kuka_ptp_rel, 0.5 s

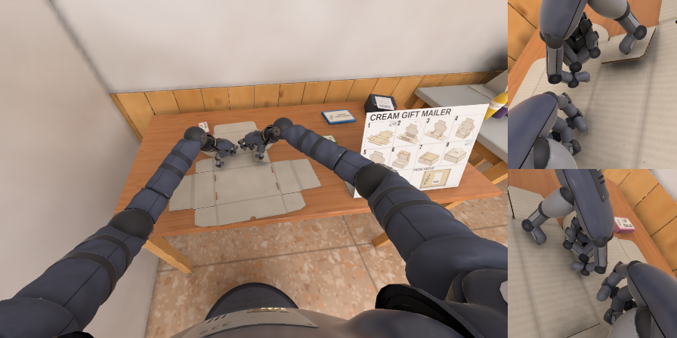R joints 58 23 -65 65 71 -46 -17, 667 -61 800, 7 8 -99, 66 75 10, 30, tips 16 16 107, 16 78 107, 6 43 75, -10 40 66, -21 39 59. L joints 46 8 -37 62 42 -63 -19, 660 42 780, 0 0 -100, -71 70 0, 30, tips 17 -16 107, 16 -78 108, 6 -43 75, -10 -40 66, -22 -39 59. Torso joints 663. Base. Head -7 51. Camera 125 -9 1369, 63 -8 -78, -12 -99 0

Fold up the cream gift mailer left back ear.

R: PTP_REL {A1 -1.21, A2 -2.13, A3 -0.11, A4 -3.62, A5 0.17, A6 1.91, A7 -2.23}
R: GRIP(30.3)
L: PTP_REL {A1 -4.21, A2 10.17, A3 5.78, A4 10.02, A5 5.70, A6 -1.65, A7 -2.62}
L: GRIP(29.3)
L: SET_thumb({thumb_x -1.2, thumb_y -0.3, thumb_z 0.0})
SET_base({forward 0.1, left 0.0, turn_left -0.05})
